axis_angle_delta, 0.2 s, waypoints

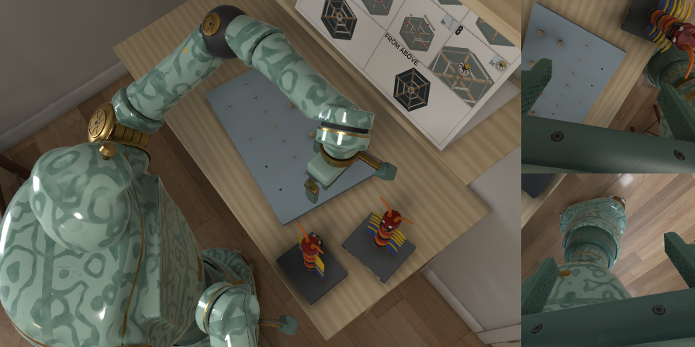R 282 -159 293, 0 0 -100, 0 -100 0, 110. L 481 87 362, -4 4 -100, -78 -63 1, 110. Base. Camera 399 -243 1187, -6 40 -92, 99 -10 -11

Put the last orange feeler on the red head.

done
